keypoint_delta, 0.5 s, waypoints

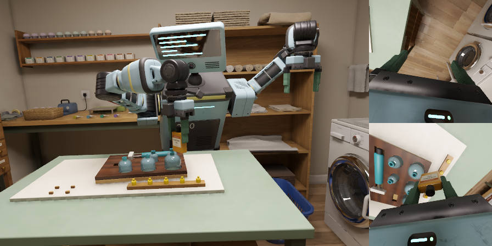R -26 189 742, 1 100 -1, 66 -1 -75, 50. L 440 62 908, 0 100 0, 98 0 17, 110. Base. Camera 344, -1 19 98, 100 4 0

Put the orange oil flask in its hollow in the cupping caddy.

R358501558482500464514502538 L500500500 B500500500
